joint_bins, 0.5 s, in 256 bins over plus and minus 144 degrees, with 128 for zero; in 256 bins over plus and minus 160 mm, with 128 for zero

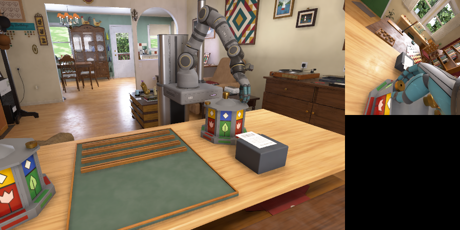R joints -46 21 -39 118 -23 16 54, 508 38 160, -1 0 -100, 93 -36 -1, 30, tips 13 18 104, 20 61 105, 5 60 105. Torso joints 582. Base. Camera 1178 -589 381, -87 38 -32, 40 92 -2

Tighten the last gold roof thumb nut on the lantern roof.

178 127 175 128 153 126 74 96 128 128 128 128 128 128 128 128 128 128 128 128 128
